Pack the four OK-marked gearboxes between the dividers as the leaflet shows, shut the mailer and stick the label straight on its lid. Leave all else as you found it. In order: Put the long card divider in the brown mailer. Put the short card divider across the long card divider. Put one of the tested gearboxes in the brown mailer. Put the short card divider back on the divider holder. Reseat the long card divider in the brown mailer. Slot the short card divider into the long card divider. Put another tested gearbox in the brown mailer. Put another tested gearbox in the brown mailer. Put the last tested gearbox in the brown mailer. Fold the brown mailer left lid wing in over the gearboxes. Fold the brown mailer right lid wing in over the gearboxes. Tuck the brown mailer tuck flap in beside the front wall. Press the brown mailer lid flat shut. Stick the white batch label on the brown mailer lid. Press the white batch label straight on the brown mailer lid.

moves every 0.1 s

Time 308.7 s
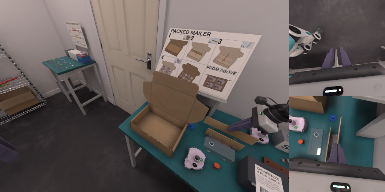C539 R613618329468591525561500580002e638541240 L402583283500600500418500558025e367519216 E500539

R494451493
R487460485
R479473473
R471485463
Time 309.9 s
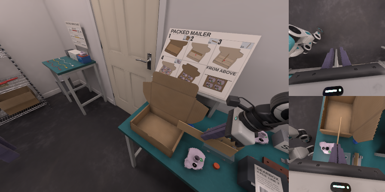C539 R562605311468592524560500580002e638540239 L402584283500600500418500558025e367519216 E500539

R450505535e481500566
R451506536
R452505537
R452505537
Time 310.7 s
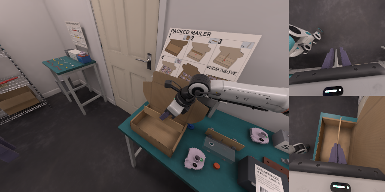C539 R523609339468592524560500580002e611542285 L402583283500600500418500558025e367519216 E500539

R490501509
hold
hold
R501500500
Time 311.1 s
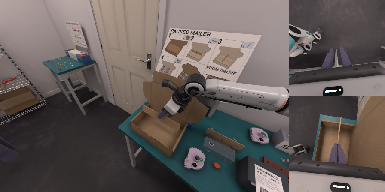C539 R522609340468591525560500580002e609542287 L402583283500600500418500558025e367519216 E500539

hold
hold
R501510500
R502521500
R501530500e499509500
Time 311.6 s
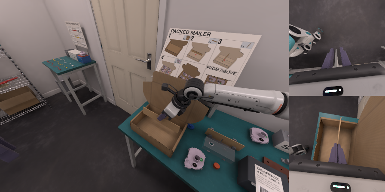C539 R522615340468591524560500580002e609544286 L402583283500600500418500558025e367519216 E500539

R501534500
R501534500
R500531500
R500523501
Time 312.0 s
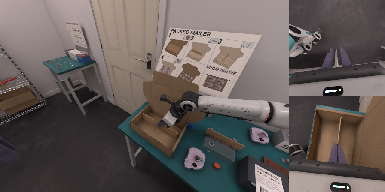C539 R522629340468591524560500580002e607550287 L402583283500600500418500558025e367519216 E500539

R500514500500500500516
R500506499
R500502500
hold
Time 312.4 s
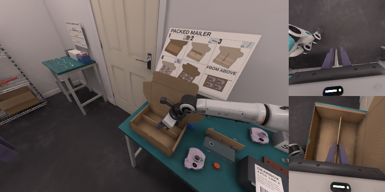C539 R522632340468591524560500580018e607552287 L402583283500600500418500558025e367519216 E500539

hold
hold
hold
hold
hold
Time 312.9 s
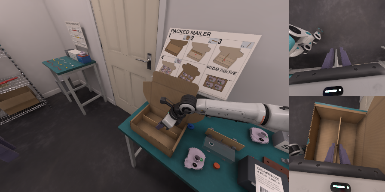C539 R522632340468591524560500580018e607552287 L402583283500600500418500558025e367519216 E500539

R500489500
R501476500
R502461498
R505453494500500499500
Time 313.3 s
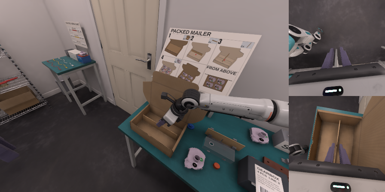C539 R523622340468591525561500580018e609548286 L402583283500600500418500558025e367519216 E500539

R513459486499500498500
R521471477498500498500
R532485466497500497500e526486476
R541494457496500496504
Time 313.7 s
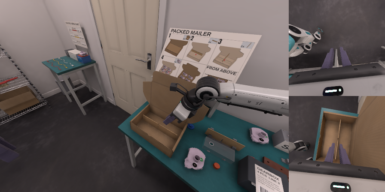C539 R532608330471593523561499579018e618541279 L402583283500600500418500558025e367519216 E500539

R546499452494500494500
R548502451493500492507
R552504456492500490500
R558505463491499489500
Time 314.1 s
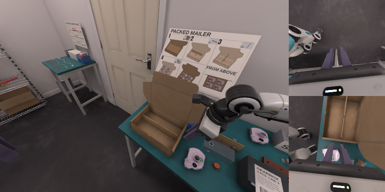C539 R553609310481597515561499579025e630539262 L402583283500600500418500558025e367519216 E500539

R563506478491500490500
R565508495492500491500
R562510514493500492500
R558511529494500493500e499499505
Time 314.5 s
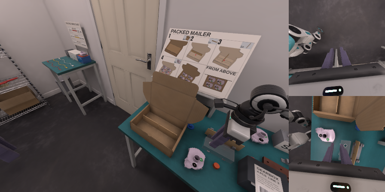C539 R580612308494600504561500580025e636539250 L402583283500600500418500558025e367519216 E500539

R551511538496500494500e496499514
R543510540498500496500e493499519
R532507533499500497500
R521504523
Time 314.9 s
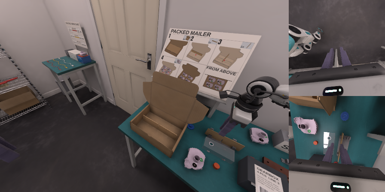C539 R598615323499600499561501579025e633539256 L402583283500600500418500558025e367518216 E500539

R510503511
R503502504
hold
hold
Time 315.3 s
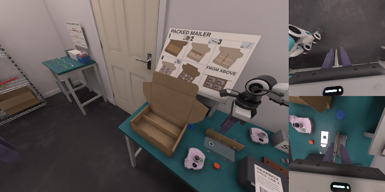C539 R601616326500600500561500580025e632539258 L402583283500600500418500558025e367519216 E500539

R500509500
R501519500
R501526500
R500528500
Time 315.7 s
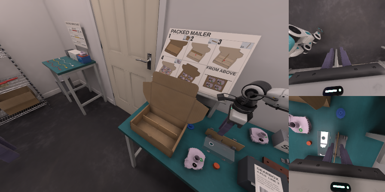C539 R601623326500600500561500579025e632541259 L402583283500600500418500558025e367519216 E500539

R499525500
R500519500
R500511500
hold
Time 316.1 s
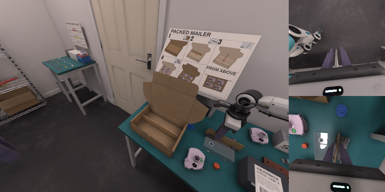C539 R601632326500600500561500579025e631544260 L402583283500600500418500558025e367519216 E500539

hold
R500499500500500500475
hold
hold
hold
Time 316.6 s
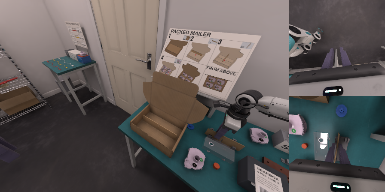C539 R601632326500600500561500580006e631544260 L402583283500600500418500558025e367519216 E500539

hold
hold
hold
hold
R500489500
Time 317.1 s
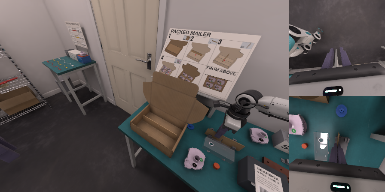C539 R601631326500600500561500579002e631544260 L402583283500600500418500558025e367519216 E500539

R500476500
R499459500500499500500
R498449499500498500500
R491450496499497500500
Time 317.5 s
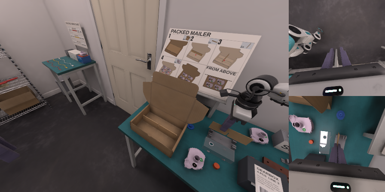C539 R600613325500600501559499581002e633540257 L402583283500600500418500558025e367519216 E500539

R481459492499494500500e499487501
R469473487499490500500e497488505
R457486482499486500500
R448494479499479500500
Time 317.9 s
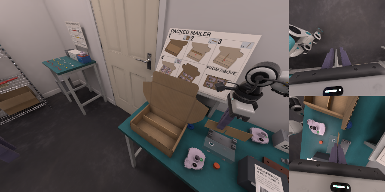C539 R585602319500600500544499590002e632535259 L402583283500600500418500558025e367519216 E500539

R445498478500472500500
R444500477500466501500
R443501478499461501500
R443502483499459501500
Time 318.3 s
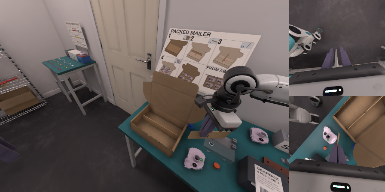C539 R560602309501600500491500600002e626534269 L402583283500600500418500558025e367519216 E500539

R443503490499459501500e470497537
R442504501500461501500e460495541
R442505512500464500500e455498541
R448508525500470500500
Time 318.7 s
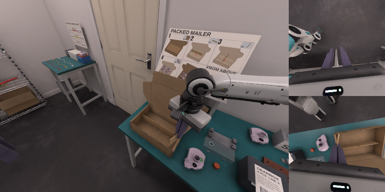C539 R535604311501600499438501579002e609533286 L402583283500600500418500558025e367519216 E500539

R454509537500476501500
R463510545501483501500
R471510547501489501500
R481508538501494501500
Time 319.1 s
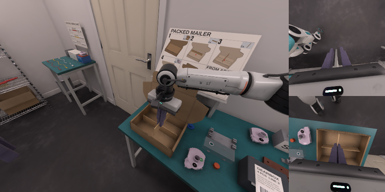C539 R520608329501600498421501562002e589536297 L402583283500600500418500558025e367519216 E500539

R489505526501497501500
R496502514
R499500506
R500500501501500500500
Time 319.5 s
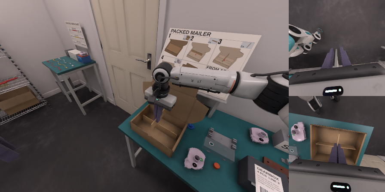C539 R518609334500600500420500560002e584537299 L402583283500600500418500558025e367519216 E500539

hold
hold
hold
hold
R500509500
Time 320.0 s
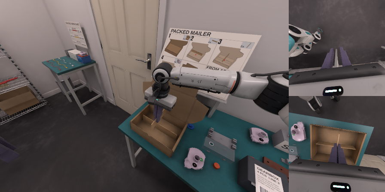C539 R518609334500600500420500560002e584537299 L402583283500600500418500558025e367519216 E500539

R500519500500501500500
R500525500
R499525500
R500525500
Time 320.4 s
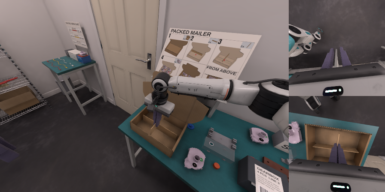C539 R518620334500600500421500561002e583542299 L402583283500600500418500558025e367519216 E500539

R500524500
R500522500
R500520500
R500516500
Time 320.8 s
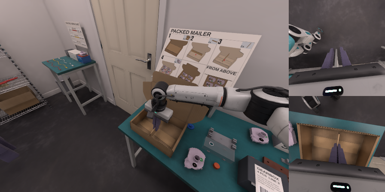C539 R518630334500600500421500561002e582547299 L402583283500600500418500558025e367519216 E500539

R500511500
R500506500
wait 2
R500500500
hold
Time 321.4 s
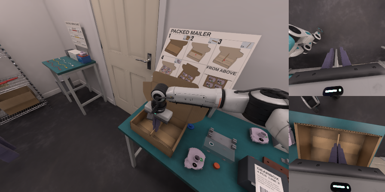C539 R518631334500600500421500561002e582548299 L402583283500600500418500558025e367519216 E500539

hold
hold
R500500500500500500516
hold
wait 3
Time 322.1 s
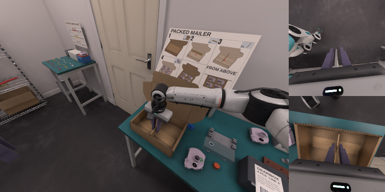C539 R518631334500600500421500561018e582548299 L402583283500600500418500558025e367519216 E500539

hold
hold
hold
hold
R500491500
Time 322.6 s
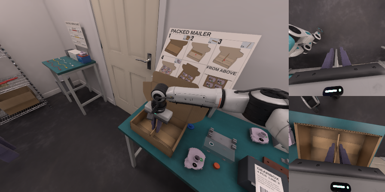C539 R518631334500600500421500561018e582548299 L402583283500600500418500558025e367519216 E500539

R501479499500500500503
R502464498500502501500
R505456496499504501506
R511462490498507501500
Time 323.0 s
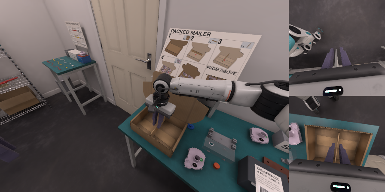C539 R519617333499600500422499563024e585542299 L402583283500600500418500558025e367519216 E500539

R518475483496510502512
R526488476495517505500
R532497471494524507517
R535503467493531510500
